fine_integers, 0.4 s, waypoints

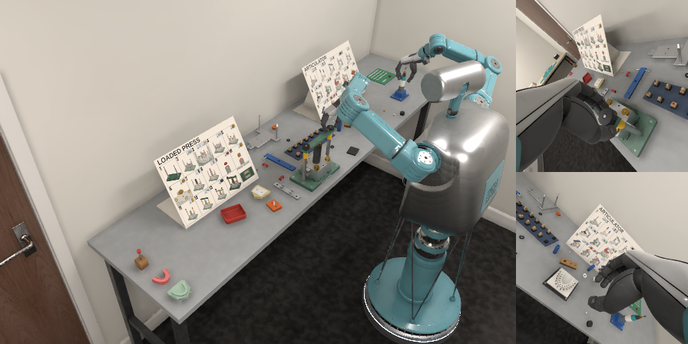R 427 -352 297, 0 0 -100, 100 0 0, 28, tips 15 25 124, 23 69 125, 7 68 126. L 523 91 213, 0 0 -100, -37 -93 0, 33, tips 16 -23 124, 24 -71 125, 7 -71 125. Base. Camera -358 1575 1388, 50 -57 -64, -75 -66 0
42699,-35240,29663,22162,22232,-19,2790,1510,2545,12434,2345,6861,12535,668,6809,12565,52334,9059,21267,30855,-5869,-2,3313,1559,-2285,12400,2389,-7071,12514,653,-7125,12489,0,0,0

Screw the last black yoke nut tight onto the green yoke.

42704,-35256,29664,22166,22232,-13,2797,1528,2554,12435,2342,6868,12533,671,6802,12569,52400,9135,21262,29386,-11120,-8,3026,1464,-2349,12401,2391,-7115,12520,651,-7152,12492,2,8,-1
